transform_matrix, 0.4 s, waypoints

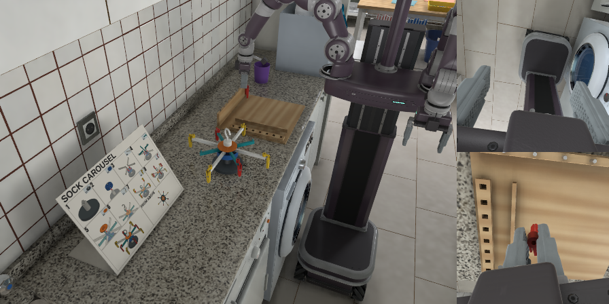R 38 -594 193, 0 -3 -100, -96 -28 1, 14. L 382 155 280, 0 0 -100, 0 -100 0, 94. Base. Camera 1531 -48 971, -74 -31 -59, -39 92 0
right matrix: 0.282 -0.959 -0.004 0.038 -0.959 -0.282 -0.025 -0.594 0.023 0.011 -1.000 0.193; gripper: 0.014
left matrix: 1.000 0.000 0.000 0.382 0.000 -1.000 0.003 0.155 0.000 -0.003 -1.000 0.280; gripper: 0.094
base: 0.000 0.000 0.000

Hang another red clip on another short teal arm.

right matrix: 0.496 -0.868 0.003 0.174 -0.868 -0.496 -0.003 -0.525 0.005 -0.001 -1.000 0.193; gripper: 0.000
left matrix: 1.000 0.000 -0.001 0.383 0.000 -1.000 0.001 0.156 -0.001 -0.001 -1.000 0.280
